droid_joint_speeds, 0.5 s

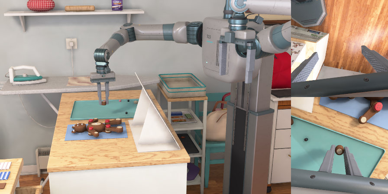R joints 85 63 -100 105 -96 77 -36, 557 -411 87, 0 0 -100, 98 -21 0, 26. L joints -5 113 23 120 -62 93 -144, 407 455 398, 0 0 -100, 0 100 0, 128. Torso joints 795. Base. Camera 1360 1517 736, -46 -84 -29, -87 48 -1

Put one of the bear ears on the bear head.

[0.02, -0.55, 0.00, -0.72, 0.14, 0.01, -0.79, 0.80, 0.00, 0.00, 0.00, 0.00, 0.00, 0.00, 0.00, 0.00, 0.000, 0.000, 0.000, 0.000]
